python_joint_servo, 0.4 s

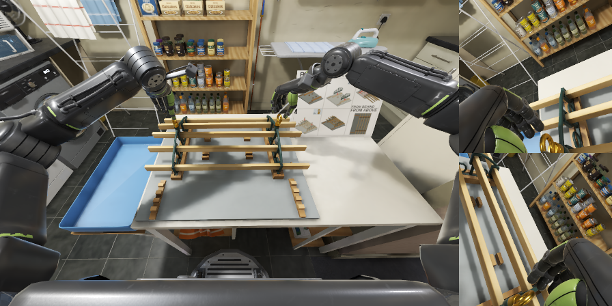R joints 100 47 -92 87 96 -59 0, 574 -188 213, 0 -1 -100, 76 64 -1, 26, tips 15 26 124, 21 68 125, 4 67 125, -13 68 121, -28 69 109. L joints 85 40 -70 98 52 -95 69, 572 207 213, 1 0 -100, -94 -33 -1, 24, tips 15 -27 124, 21 -66 125, 4 -66 125, -13 -66 121, -27 -70 109. Torso joints 402. Base. Head 0 50. Camera 101 0 547, 64 0 -77, 0 -100 0
right.servo_j([1.748, 0.825, -1.610, 1.525, 1.678, -1.026, 0.003])
right.gripper.move(0.026)
right.move_thumb(0.015, 0.026, 0.124)
right.move_index(0.021, 0.068, 0.125)
right.move_middle(0.004, 0.067, 0.125)
right.move_ring(-0.013, 0.068, 0.121)
right.move_little(-0.028, 0.069, 0.109)
left.servo_j([1.475, 0.703, -1.217, 1.713, 0.901, -1.664, 1.201])
left.gripper.move(0.024)
left.move_thumb(0.015, -0.027, 0.124)
left.move_index(0.021, -0.066, 0.125)
left.move_middle(0.004, -0.066, 0.125)
left.move_ring(-0.013, -0.066, 0.121)
left.move_little(-0.027, -0.070, 0.109)
torso.move(0.402)
base.move(0.000, 0.000, 0.000)
head.move(0.000, 0.870)

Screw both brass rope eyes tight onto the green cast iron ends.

right.servo_j([1.598, 0.662, -1.375, 1.112, 2.015, -1.404, -0.969])
right.gripper.move(0.023)
right.move_thumb(0.015, 0.028, 0.124)
right.move_index(0.021, 0.067, 0.125)
right.move_middle(0.004, 0.066, 0.125)
right.move_ring(-0.013, 0.067, 0.121)
right.move_little(-0.028, 0.068, 0.109)
left.servo_j([1.624, 0.497, -1.437, 1.475, 0.972, -1.981, 1.860])
left.gripper.move(0.021)
left.move_thumb(0.015, -0.029, 0.124)
left.move_index(0.021, -0.065, 0.125)
left.move_middle(0.004, -0.065, 0.125)
left.move_little(-0.027, -0.069, 0.109)
